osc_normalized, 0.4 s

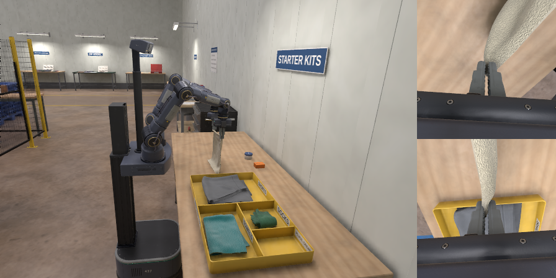R 510 -119 1093, -2 -4 -100, 100 1 -2, 5. L 507 153 1080, 0 -4 -100, -84 -54 2, 4. Base. Camera 168 -1728 1594, 15 94 -30, 99 -15 2

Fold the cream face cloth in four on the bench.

[0.201, 0.004, -0.139, 0.004, 0.024, -0.010, 0.89, 0.198, 0.005, -0.140, -0.021, 0.016, 0.046, 0.88, 0.000, 0.000, 0.000]
